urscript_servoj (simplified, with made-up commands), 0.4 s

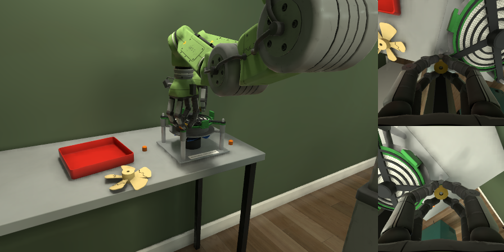R joints -14 21 47 33 135 126 -165, 603 -66 957, 0 0 -100, 70 -71 0, 6, tips 19 -11 147, 18 11 147, -18 11 147, -18 -10 147. L joints -13 -29 86 49 50 -134 164, 453 111 957, 0 0 -100, 19 -98 0, 4, tips 18 9 147, 18 -11 147, -18 -10 147, -18 11 147. Torso joints 784. Base. Camera -171 519 1205, 78 -54 -32, -56 -83 2
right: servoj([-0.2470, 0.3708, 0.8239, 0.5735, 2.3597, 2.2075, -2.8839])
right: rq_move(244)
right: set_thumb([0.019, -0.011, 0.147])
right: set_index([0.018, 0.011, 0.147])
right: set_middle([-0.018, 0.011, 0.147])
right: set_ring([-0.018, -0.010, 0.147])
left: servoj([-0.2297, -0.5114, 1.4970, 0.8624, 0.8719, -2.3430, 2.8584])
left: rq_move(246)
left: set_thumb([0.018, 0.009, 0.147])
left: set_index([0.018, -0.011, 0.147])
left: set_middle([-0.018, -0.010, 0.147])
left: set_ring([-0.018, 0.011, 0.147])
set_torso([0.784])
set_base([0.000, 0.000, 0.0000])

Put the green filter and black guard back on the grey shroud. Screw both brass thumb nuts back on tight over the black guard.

right: servoj([-0.2485, 0.3899, 0.7367, 0.6754, 2.3252, 2.2602, -2.2496])
right: rq_move(255)
right: set_thumb([0.019, -0.001, 0.142])
right: set_index([0.018, -0.002, 0.140])
right: set_middle([-0.018, -0.004, 0.140])
right: set_ring([-0.018, 0.003, 0.141])
left: servoj([-0.2302, -0.4853, 1.4148, 0.9548, 0.9124, -2.4009, 2.2546])
left: rq_move(255)
left: set_thumb([0.019, 0.002, 0.143])
left: set_index([0.018, 0.000, 0.142])
left: set_middle([-0.018, 0.001, 0.142])
left: set_ring([-0.018, -0.001, 0.142])
set_base([0.000, 0.000, 0.0002])
